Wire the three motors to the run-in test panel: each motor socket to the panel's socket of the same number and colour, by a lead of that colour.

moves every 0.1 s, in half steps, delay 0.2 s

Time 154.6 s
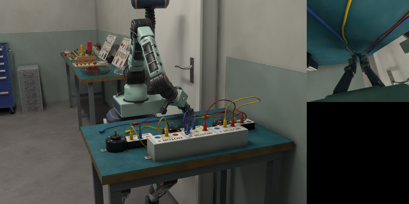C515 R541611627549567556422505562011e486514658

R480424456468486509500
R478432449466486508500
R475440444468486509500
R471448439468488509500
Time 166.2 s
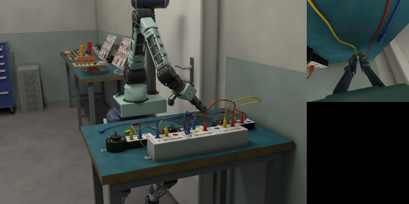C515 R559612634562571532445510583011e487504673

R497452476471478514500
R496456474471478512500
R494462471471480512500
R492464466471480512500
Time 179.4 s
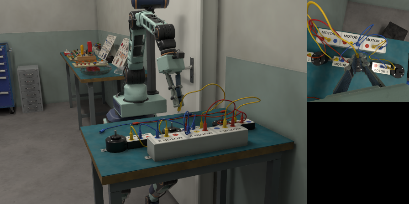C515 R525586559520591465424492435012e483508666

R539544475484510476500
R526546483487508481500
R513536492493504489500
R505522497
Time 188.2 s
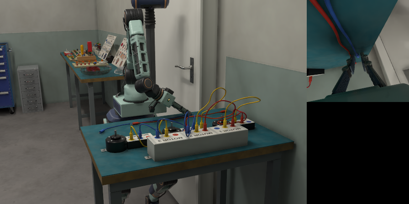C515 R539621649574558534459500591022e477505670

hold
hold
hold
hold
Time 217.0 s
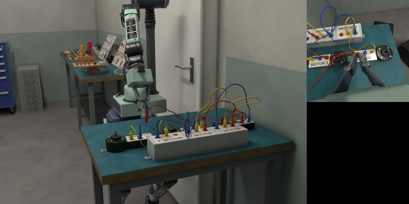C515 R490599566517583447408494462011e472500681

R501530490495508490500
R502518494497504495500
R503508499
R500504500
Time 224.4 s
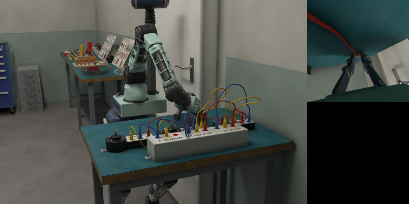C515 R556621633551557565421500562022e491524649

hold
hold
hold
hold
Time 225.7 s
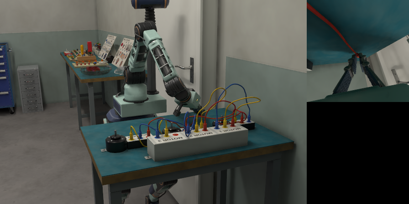C515 R555614631547564561419504559012e491517656

R481426459467486506500
R479432452467486506500
R477442445468486509500
R475450440468486509500
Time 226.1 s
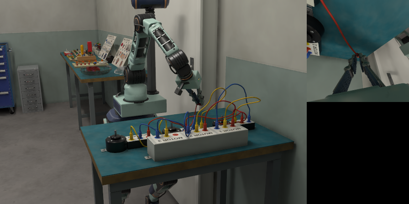C515 R551597623538580547413513548012e490509666

R470460434467486506500
R469468432467486506500
R468476427466486508500
R469482425466486508500
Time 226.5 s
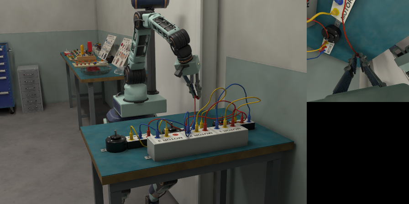C515 R545587609529591529408518534012e490507668

R467488425464484508500
R467494425464486508500
R467496425467486506500
R466498422467486506500
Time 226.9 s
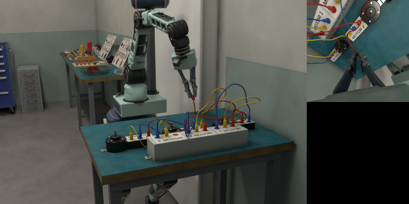C515 R538584593521597508404520518012e489507669

R464500422466486508500
R465500424464486508500
R465502424464486508500
R464506422464486508500
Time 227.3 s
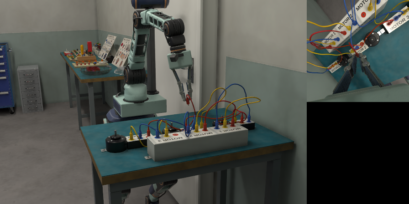C515 R531583576517598485402517503012e488507669

R465512424466486508500
R467518425466486508500
R468528429465486506500
R470538434467486506500
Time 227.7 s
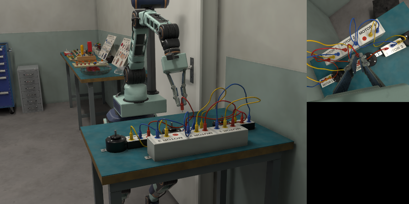C515 R524585559514592462401510488012e486507668

R476546451473488506500
R483548466480492504500
R491536481487496502500
R498524493
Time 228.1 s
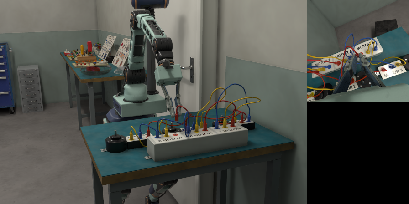C515 R518594547515582445403502478012e485508666

hold
R500504500500500500500
hold
hold
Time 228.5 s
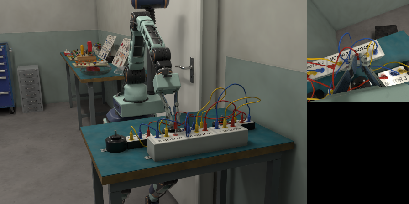C515 R517598545515580441403501476012e485509665

R499504502501500498500
R497508503499500497500
R497512501
R500512500
R502516501
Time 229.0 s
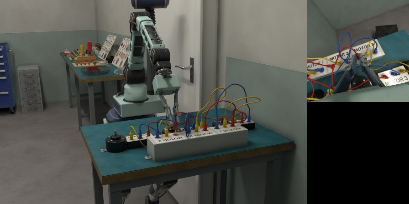C515 R516599545516579441403502476012e484509665

R500516500
R500518500
R500524500502500501500
R500528500
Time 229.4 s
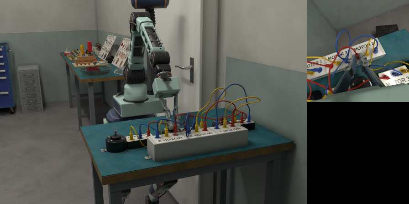C515 R517602545516579441403502476012e485509664

R499532502504500501500
R499532502
R499528504
R499530504
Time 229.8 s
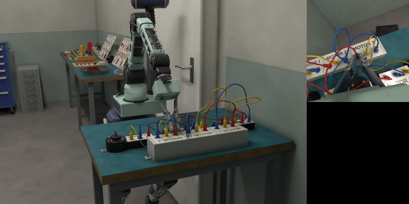C515 R517604545516578440403501476012e485510663

R498530506
R499530504
R499528502
R499514502
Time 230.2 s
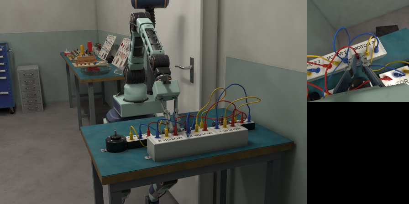C515 R517604545516578439403502476011e485510663

R500502500508500502500
R500500500
hold
R499500502
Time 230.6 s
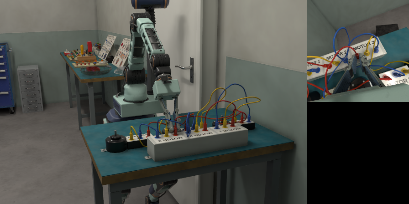C515 R517604545515580442403501476011e485510663

hold
R499500502502500501510
hold
R500498500500500500500
hold
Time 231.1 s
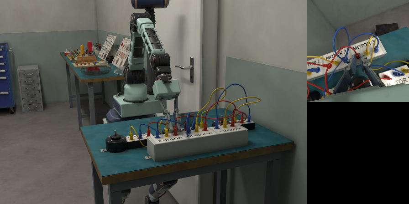C515 R517604545515580442403501476022e485510663

R500498500
R499488504
R497472510
R495448522500498500500
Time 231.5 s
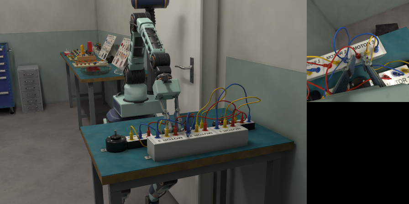C515 R517603545515580442403501476022e485509664

R496428532
R495416542500496500500
R499416552502494501523
R498420560501494503500
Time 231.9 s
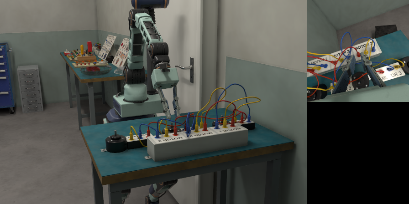C515 R516589552516580442403501474022e482503673

R499424565501494503500
R501434563502494501500
R501444559502494501500
R503462545
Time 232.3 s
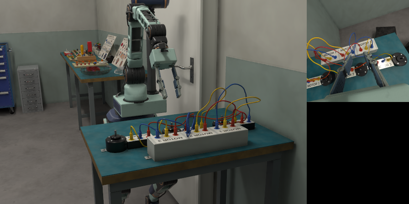C515 R515574564518580443404500471045e480498685

R502478528502498501500
R501494511
R499498502
hold
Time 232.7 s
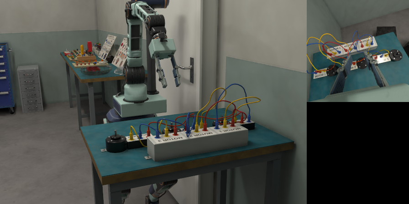C515 R516566572519581444405500468045e478495695

hold
hold
hold
hold
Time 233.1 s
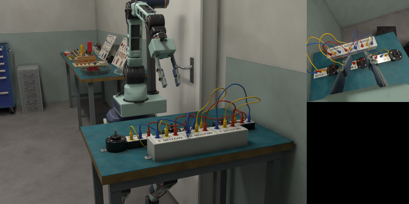C515 R516566572519581444405500468045e478495695

hold
hold
hold
hold
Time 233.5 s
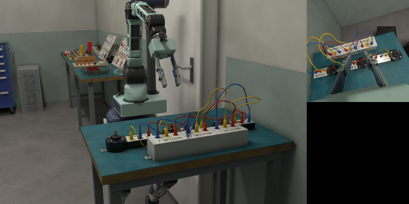C515 R516566572519581444405500468045e478495695

done
